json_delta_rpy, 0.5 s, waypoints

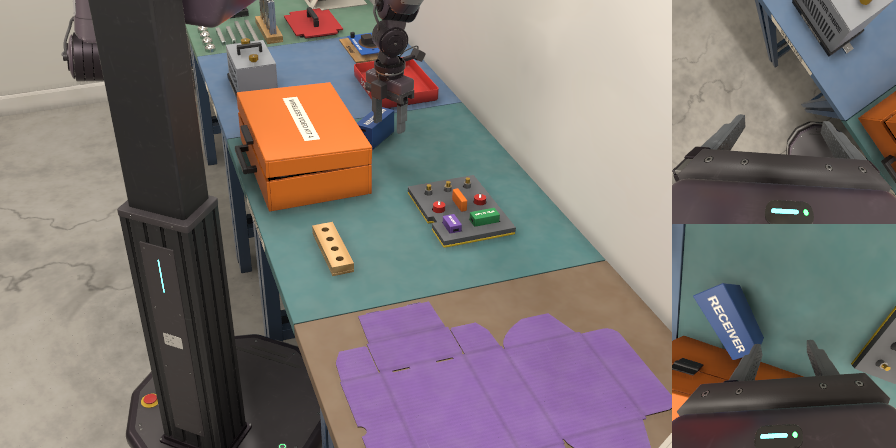R 416 -255 887, 0 0 -100, -37 -93 0, 64. L 338 336 970, 34 0 -94, 0 -100 0, 110. Base. Camera -1229 -908 1817, 74 36 -57, 42 -91 -3

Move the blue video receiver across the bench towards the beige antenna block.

{"right": {"position": {"x": 61.7, "y": 62.3, "z": -0.1}, "rotation": {"roll": -0.2, "pitch": -0.1, "yaw": 14.4}}, "left": {"position": {"x": 0.2, "y": 0.8, "z": -0.4}}, "base": {"forward": -0.1, "left": 0.0, "turn_left": 0.0}}
